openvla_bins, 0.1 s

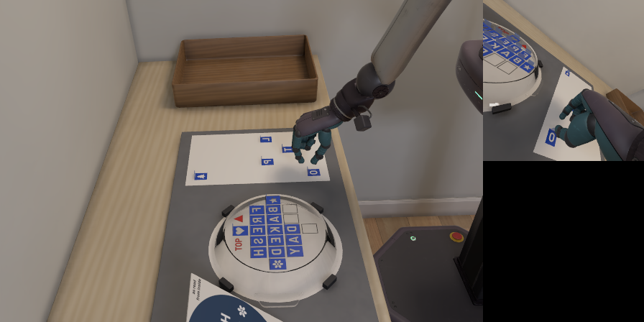R 153 -5 1080, -2 77 64, -99 -9 6, 4, tips 15 33 124, 16 61 125, 7 43 74, -10 40 66, -21 39 60. Base. Camera 750, -4 -77 -63

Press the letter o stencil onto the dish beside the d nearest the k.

129 132 132 128 128 128 12 128 128 128 128 128 128 128 128 128 128 128 128 128 128 128 128 128 128
